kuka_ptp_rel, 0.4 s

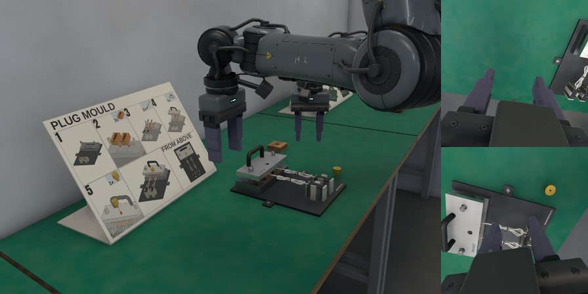R joints -15 14 -45 108 36 -87 75, 243 -82 131, 1 0 -100, -90 -44 -1, 43. L joints -21 14 -18 121 45 -98 -22, 283 241 197, 0 0 -100, 0 -100 0, 60. Torso joints 672. Base. Camera -152 824 489, 57 -74 -36, -81 -59 -6

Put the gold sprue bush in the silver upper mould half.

R: PTP_REL {A1 -12.83, A2 1.66, A3 10.33, A4 1.10, A5 -14.80, A6 10.40, A7 -18.79}
L: PTP_REL {A1 0.05, A2 -0.03, A3 0.05, A4 -0.06, A5 -0.01, A6 0.01, A7 -0.05}
